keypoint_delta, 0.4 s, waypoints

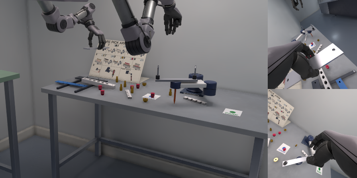R 191 156 1615, 0 100 1, 50 -1 87, 32, tips 15 23 124, 23 71 125, 5 71 125, -11 40 66, -27 37 59. L -234 295 1926, -6 99 -10, -91 -1 42, 44, tips 15 -18 124, 23 -77 126, 5 -77 125, -13 -77 122, -33 -71 109. Base. Camera 564, 1 28 96, 100 -3 0

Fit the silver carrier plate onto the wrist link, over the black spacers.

R500500500498500495503500503t500499500i500499500m500500500r500501499l500500500 L500500499515499495487499508t502470492i499517497m500509497r500504499l500500500 B507503412
